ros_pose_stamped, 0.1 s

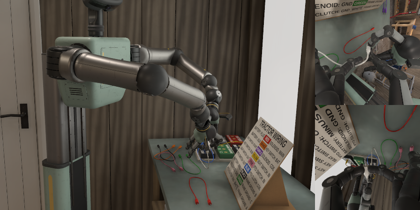R 486 198 148, 1 64 -77, -91 -32 -27, 5, tips 0 -15 129, 23 91 138, 0 8 131, -23 91 138. L 467 239 183, 9 -76 -64, 0 -65 76, 21, tips 0 20 145, 23 -103 129, 0 -18 147, -23 -96 135. Base. Camera 846 -1203 606, -39 90 -19, 92 40 1
right_pose: {position: {x: 0.4855, y: 0.1979, z: 0.1479}, orientation: {x: -0.791, y: 0.508, z: 0.180, w: 0.289}}
right_gripper: {position: 0.0053}
right_thumb: {thumb_x: 0.0000, thumb_y: -0.0150, thumb_z: 0.1290}
right_index: {index_x: 0.0230, index_y: 0.0910, index_z: 0.1377}
right_middle: {middle_x: 0.0000, middle_y: 0.0080, middle_z: 0.1309}
right_ring: {ring_x: -0.0230, ring_y: 0.0910, ring_z: 0.1378}
left_pose: {position: {x: 0.4669, y: 0.2394, z: 0.1831}, orientation: {x: 0.906, y: 0.018, z: 0.043, w: 0.421}}
left_gripper: {position: 0.0207}
left_thumb: {thumb_x: 0.0000, thumb_y: 0.0200, thumb_z: 0.1449}
left_index: {index_x: 0.0230, index_y: -0.1028, index_z: 0.1286}
left_middle: {middle_x: 0.0000, middle_y: -0.0184, middle_z: 0.1466}
left_ring: {ring_x: -0.0230, ring_y: -0.0956, ring_z: 0.1351}
base: {forward: 0.0000, left: 0.0000, turn_left: 0.000}

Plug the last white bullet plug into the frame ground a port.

right_pose: {position: {x: 0.4855, y: 0.1978, z: 0.1480}, orientation: {x: -0.791, y: 0.508, z: 0.180, w: 0.289}}
right_gripper: {position: 0.0000}
right_thumb: {thumb_x: 0.0000, thumb_y: -0.0130, thumb_z: 0.1280}
right_index: {index_x: 0.0230, index_y: 0.0911, index_z: 0.1376}
right_middle: {middle_x: 0.0000, middle_y: 0.0039, middle_z: 0.1287}
right_ring: {ring_x: -0.0230, ring_y: 0.0911, ring_z: 0.1383}
left_pose: {position: {x: 0.4676, y: 0.2379, z: 0.1815}, orientation: {x: 0.906, y: 0.016, z: 0.042, w: 0.421}}
left_thumb: {thumb_x: 0.0000, thumb_y: 0.0204, thumb_z: 0.1448}
left_index: {index_x: 0.0230, index_y: -0.1023, index_z: 0.1292}
left_middle: {middle_x: 0.0000, middle_y: -0.0188, middle_z: 0.1465}
left_ring: {ring_x: -0.0230, ring_y: -0.0999, ring_z: 0.1312}
